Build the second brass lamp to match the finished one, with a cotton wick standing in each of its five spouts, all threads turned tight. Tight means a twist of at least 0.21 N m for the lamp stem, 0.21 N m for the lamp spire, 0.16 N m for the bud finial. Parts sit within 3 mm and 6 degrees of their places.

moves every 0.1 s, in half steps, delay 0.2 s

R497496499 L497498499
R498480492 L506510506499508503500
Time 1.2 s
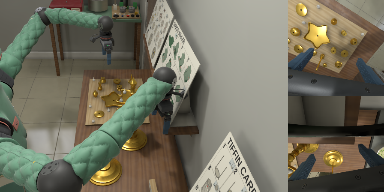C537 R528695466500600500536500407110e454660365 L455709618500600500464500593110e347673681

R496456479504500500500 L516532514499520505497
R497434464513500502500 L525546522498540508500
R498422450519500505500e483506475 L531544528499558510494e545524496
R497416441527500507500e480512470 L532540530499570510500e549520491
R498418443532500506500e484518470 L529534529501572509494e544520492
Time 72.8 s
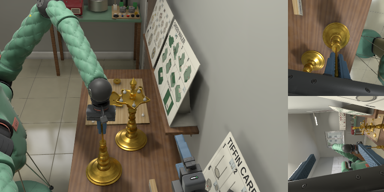C537 R533638377479493598514599510110e432698331 L469710464500600500400500497008e400611562

L498500501500588500500
L497498502500606500500e566566539
L497498502500612500500e567570537
L498498501498610501500e566572532
L497498502499614503500
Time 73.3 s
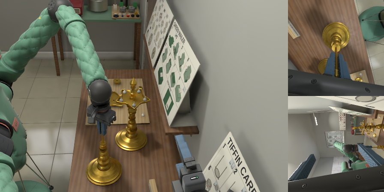C537 R533638377479493598514599510110e432698331 L469711464501600501424500565008e410622572

L497498502499612503500e562578525
L497498502499610503500
L496498500500612504500e557576512
L497498502502612503500
L497498502502610503500e549572503
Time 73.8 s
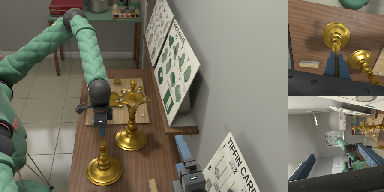C537 R533638377479493598514599510110e432698331 L470711464502600500507500600008e421635580

L497498502502610503500
L497498502503610501500e539566495
L497498502503612501500e537562491
L497498502503610501500
L497498502503610501500e531558490
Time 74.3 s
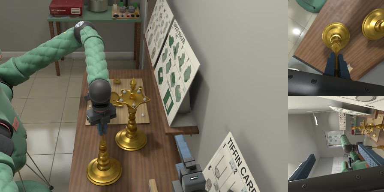C537 R533638377479493598514599510110e432698331 L469711464501600499590500544008e431652585

L497498502503612501500
L497498502502610499500e526554489
L497498502500610500500
L497498502500610500500e524552485
L497498502500612500500
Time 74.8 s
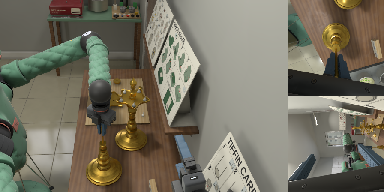C537 R533638377479493598514599510110e432698331 L469711464500600500584500446008e438666586

L497498502500612500500e521548485
L497498502501610502500
L497498502501610502500e519548481
L497498502501610502500e516544483
L497498502501612502500
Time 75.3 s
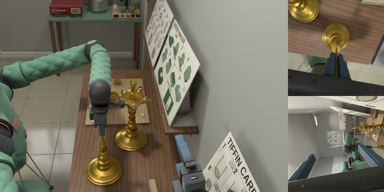C537 R533638377479493598514599510110e432698330 L469711464501600500487500401008e443680585

L497498502501612502500e515540482
L497500502503606501511
L497500502503566501500
L497500502503522501500
hold
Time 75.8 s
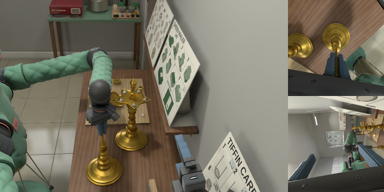C537 R533638377479493598514599510110e432698330 L469711464501600499415500447008e445688584

hold
L496496500500500500500
hold
hold
L498496501500456500500e499490494
L498496501500412500500
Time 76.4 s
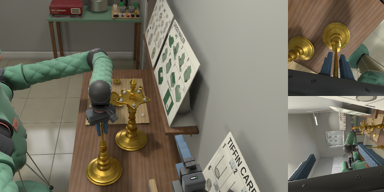C537 R533638377479493598514599510110e432698330 L469711464500600500413500451019e445689584

L497496502499396498500e495476496
L497496502499396498500
L497496502500394500500e492470495
L498496501500394500500
L498498501499394498500e491466494
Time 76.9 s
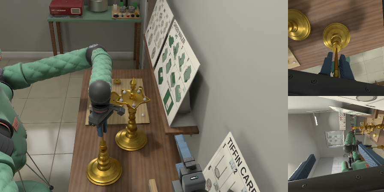C537 R533638377479493598514599510110e432698330 L469711464500600500475500403019e443680585

L497496502499394498500
L497496502500396500500e490466492
L497496499500398500500
L498496501499396498500e488464488
L497498502499396498500
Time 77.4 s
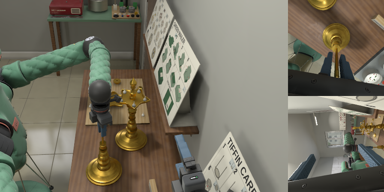C537 R533638377479493598514599510110e432698330 L469711464500600501567500426019e439669586

L497496502500394500500e485462488
L498496501500394500500
L498496501499394498500e483458484
L497498502499396498500
L497496502499398498500e481458481
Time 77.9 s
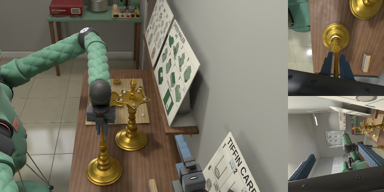C537 R533638377479493598514599510110e432698331 L469711464500600501600500506019e435660586

L497496502498396501500e479456478
L498496501498396501500
L498496501499396498500e479456473
L497496502499394498500
L496496500499396498500e473452467
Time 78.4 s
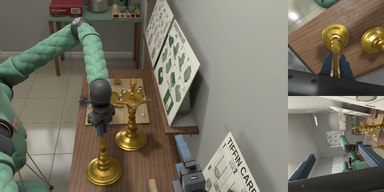C537 R533638377479493598514599510110e432698331 L469711464500600500551500586019e427646583

L497496502500394500500
L497496499500396500500e469452458
L498496501499396498500
L497496502499396498500e465452451
L497498502500396500500
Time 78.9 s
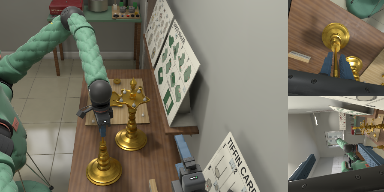C537 R533638377479493598514599510110e432698331 L469711464500600501456499590019e417630577

L497496502500396500500e463458443
L498496501499396498500
L497496499499404498500e462462439
L497496502499440498500
L497496502
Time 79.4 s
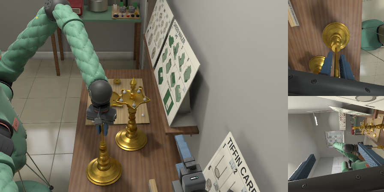C537 R533638377479493598514599510110e432698331 L469711464500600500400500504019e401613563

L498498504500498500500
L498498501500500500481
hold
hold
hold
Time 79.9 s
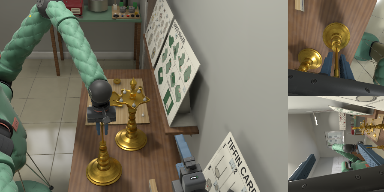C537 R534638377479493598514599510110e432698331 L470711464500600500401500486011e400611561

hold
hold
L498496501500544500500
L498496501500588500500e561554535
L498496501500606500500
L497496499500606500500e565566538
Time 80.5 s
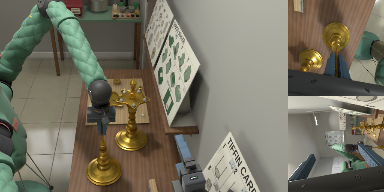C537 R533638377479493598514598510110e432698331 L469711464500600501400500498007e402613564

L496496500498608501500e563570534
L496496500498606501500
L496496500499608503500e561574526
L496496500499606503500
L496496500499606503500e554572516
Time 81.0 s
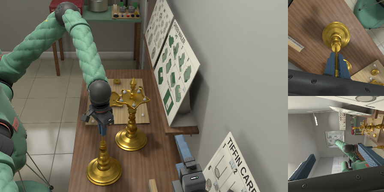C537 R533638377479493598514599510110e432698331 L470711464501600501451500587007e417631578

L496496500500606504500
L495496503502606503500e548570506
L495496503502604503500
L495496503502604503500e541564498
L495496503504604502500
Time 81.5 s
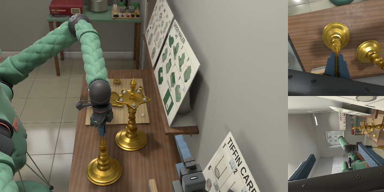C537 R533638377479493598514599510110e432698330 L470711464501600500547500588007e428647584

L497496502503606501500e535560493
L497496502503604501500
L497496502503604501500e530556488
L498496504502604499500
L498498504502604499500e526552489
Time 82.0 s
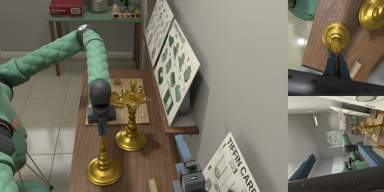C537 R533638377479493598514599510110e432698330 L469711464500600500599500511007e435661586

L497498502500606500500
L497498502500604500500e522550486
L497498502500606500500
L497498502500606500500e519546486
L497498502501606502500
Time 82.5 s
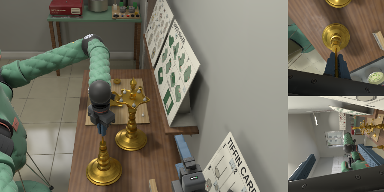C537 R533638377479493598514599510110e432698331 L469711464501600501564500423008e440673586

L497498502501604502500e517542482
L497498502501606502500
L497498502501604502500
L497498502501604502500e515538482
L497498502503606501500
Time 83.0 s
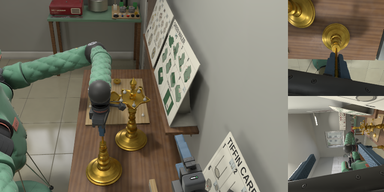C537 R533638377479493598514599510110e432698331 L469712464501600500472500404008e444684585

L497498502503598501511
L497498502503562501500
hold
hold
hold
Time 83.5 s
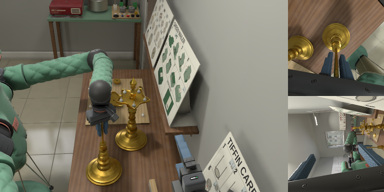C537 R533638377479493598514599510110e432698330 L469712464501600500413500451019e446690584

L498496501
hold
hold
hold
L496498500500456500500e499490494
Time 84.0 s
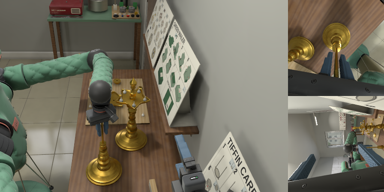C537 R533638377479493598514599510110e432698330 L470712464501600500413501450019e446689583

L496498500500414500500
L497496502500398500500e493472497
L498494501499394498500
L498496501499396498500
L497496502499392498500e492470495
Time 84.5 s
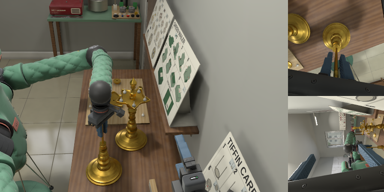C537 R533638377479493598514599510110e432698330 L469712464500600501465501406019e444683585

L497496502500394500500
L497496502500396500500e491468494
L498498501499396498500
L497496502499396498500e489466493
L496496500499394498500
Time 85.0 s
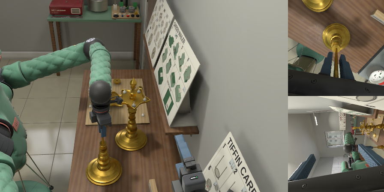C537 R533638377479493598514599510110e432698330 L469712464500600501559500420019e440673586

L497496499500396500500e488464488
L498496501498396501500
L497496502497396499500e485462488
L497498502499396498500
L497496502500394500500e482456483
